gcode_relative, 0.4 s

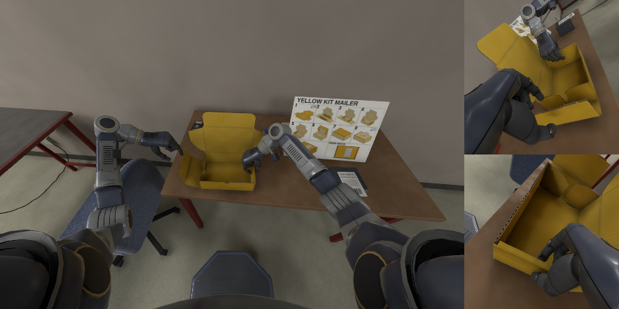R 494 -87 43, -19 -9 -98, 6 99 -10, 3, tips 13 28 123, 19 46 119, 6 46 63, -10 44 55, -22 42 50. L 503 239 157, 0 -32 -95, -22 92 -32, 28, tips 15 -16 124, 15 -75 125, 6 -44 74, -10 -40 66, -22 -40 59. Base. Head 0 52. Camera 107 1 665, 62 0 -78, 0 -100 0

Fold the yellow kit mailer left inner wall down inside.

T1 G91 G1 X0.0 Y0.0 Z0.0 A0.0 B0.0 C0.0 S0.1
T2 G91 G1 X11.1 Y19.0 Z4.4 A-8.1 B-1.7 C-6.1 S25.7
T2 M100 (thumb) 0.1 -1.2 0.0
T2 M100 (index) 0.3 -0.3 0.4
T2 M100 (middle) 0.0 -0.3 1.4
